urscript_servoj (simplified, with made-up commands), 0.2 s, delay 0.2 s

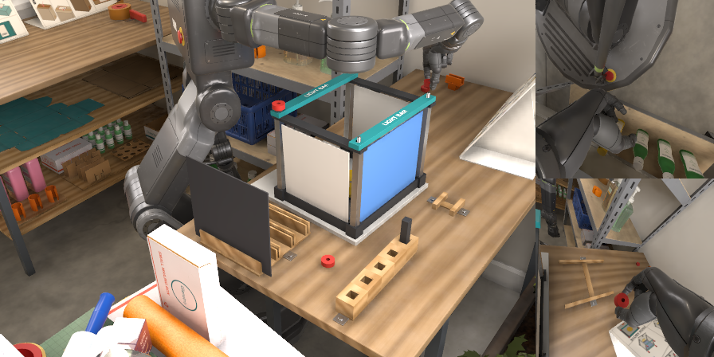R joints 97 68 -99 85 126 -69 -66, 463 -350 1023, 1 0 -100, 26 96 1, 12, tips 15 29 124, 15 67 125, 6 45 63, -10 42 56, -22 42 51. L joints -2 14 -70 28 -26 -22 4, 55 308 389, 14 72 -68, -8 69 72, 27, tips 15 -17 124, 15 -76 126, 7 -44 74, -10 -40 66, -21 -39 59. Torso joints 338. Base. Camera -322 -1467 1629, 24 79 -56, 95 -32 -5
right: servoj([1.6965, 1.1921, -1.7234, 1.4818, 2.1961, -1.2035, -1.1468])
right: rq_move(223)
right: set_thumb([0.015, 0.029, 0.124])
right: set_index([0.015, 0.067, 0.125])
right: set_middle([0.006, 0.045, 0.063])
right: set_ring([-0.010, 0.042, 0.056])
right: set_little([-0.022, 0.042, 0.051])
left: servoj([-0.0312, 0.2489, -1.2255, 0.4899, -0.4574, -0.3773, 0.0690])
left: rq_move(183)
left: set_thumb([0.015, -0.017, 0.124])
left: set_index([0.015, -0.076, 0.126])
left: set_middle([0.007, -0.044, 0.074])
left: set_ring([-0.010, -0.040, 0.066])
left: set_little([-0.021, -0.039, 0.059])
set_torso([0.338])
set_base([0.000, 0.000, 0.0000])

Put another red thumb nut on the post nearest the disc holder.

right: servoj([1.8046, 1.3155, -1.6994, 1.3698, 2.2312, -1.4923, -1.3178])
right: rq_move(255)
right: set_thumb([0.016, 0.041, 0.121])
right: set_index([0.017, 0.054, 0.122])
right: set_ring([-0.010, 0.043, 0.056])
left: servoj([-0.0312, 0.2493, -1.2255, 0.4903, -0.4570, -0.3765, 0.0685])
left: set_index([0.015, -0.075, 0.126])
left: set_ring([-0.010, -0.040, 0.065])
set_base([0.000, 0.000, 0.0003])
